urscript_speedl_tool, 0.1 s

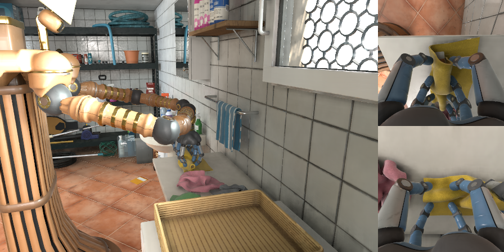R -5 562 1395, 1 100 0, 52 0 86, 66, tips 0 -43 178, 43 0 179, 0 43 179, -43 0 179. L -39 562 1535, -1 100 -1, 52 1 86, 63, tips 0 41 179, 40 0 179, 0 -41 179, -41 0 179. Base. Camera 611, 0 25 97, 100 1 0

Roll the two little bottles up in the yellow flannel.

speedl(in_tool([-0.008, -0.006, -0.064, 0.00, 0.00, 0.00]), a=5) # right
rq_move(169) # right
set_thumb([0.000, 0.000, 0.000]) # right
set_index([0.000, 0.000, 0.000]) # right
set_middle([0.000, 0.000, 0.000]) # right
set_ring([0.000, 0.000, 0.000]) # right
speedl(in_tool([-0.006, 0.010, -0.063, 0.00, 0.00, 0.00]), a=5) # left
rq_move(173) # left
set_thumb([0.000, 0.000, 0.000]) # left
set_index([0.000, 0.000, 0.000]) # left
set_middle([0.000, 0.000, 0.000]) # left
set_ring([0.000, 0.000, 0.000]) # left
set_base([0.000, 0.000, 0.00])
